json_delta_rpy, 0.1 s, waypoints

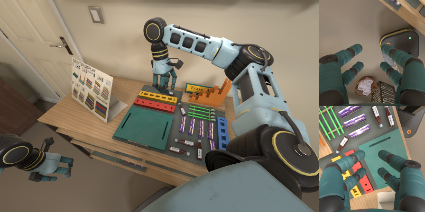R 434 -290 297, -25 -7 -97, -30 95 0, 21, tips 19 -19 131, 19 19 131, -19 19 131, -19 -19 131. L 425 220 107, -1 1 -100, -33 -94 -1, 31, tips 19 23 131, 19 -24 131, -19 -24 131, -19 24 131. Base. Head -33 48. Camera 120 -44 623, 56 -37 -74, -55 -83 0

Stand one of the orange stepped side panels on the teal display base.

{"right": {"position": {"x": -5.8, "y": -65.9, "z": -14.8}, "rotation": {"roll": -1.5, "pitch": 3.6, "yaw": 3.9}, "thumb": {"thumb_x": 0.0, "thumb_y": -0.2, "thumb_z": 0.0}, "index": {"index_x": 0.0, "index_y": 0.3, "index_z": 0.1}, "middle": {"middle_x": 0.0, "middle_y": 0.3, "middle_z": 0.1}, "ring": {"ring_x": 0.0, "ring_y": -0.3, "ring_z": 0.1}}, "left": {"position": {"x": -0.5, "y": 0.6, "z": -1.0}, "rotation": {"roll": -0.1, "pitch": -0.5, "yaw": 0.0}, "grip": 0.27, "thumb": {"thumb_x": 0.0, "thumb_y": -0.6, "thumb_z": -0.1}, "index": {"index_x": 0.0, "index_y": 0.2, "index_z": 0.1}, "middle": {"middle_x": 0.0, "middle_y": 0.2, "middle_z": 0.0}, "ring": {"ring_x": 0.0, "ring_y": -0.1, "ring_z": 0.1}}, "base": {"forward": 0.1, "left": -0.2, "turn_left": 0.0}, "head": {"pan": 0.4, "tilt": 0.0}}
